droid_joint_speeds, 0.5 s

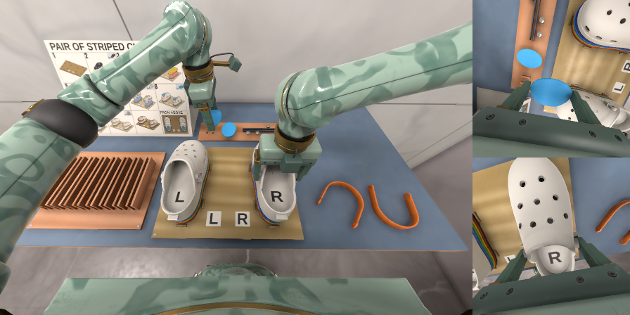R joints 124 31 -112 127 127 -84 115, 369 -103 108, -6 1 -100, -1 -100 -1, 96. L joints 88 19 -63 85 127 -134 20, 552 72 140, 0 -10 -99, -100 1 0, 78. Torso joints 243. Base. Head 0 55. Camera 180 0 457, 57 0 -82, 0 -100 0

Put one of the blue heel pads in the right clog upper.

[-0.08, -0.03, -0.05, 0.00, -0.15, 0.05, 0.03, 0.19, 0.00, 0.00, 0.00, 0.00, 0.00, 0.00, 0.00, 0.29, 0.000, 0.000, 0.000, 0.000, 0.00, 0.00]
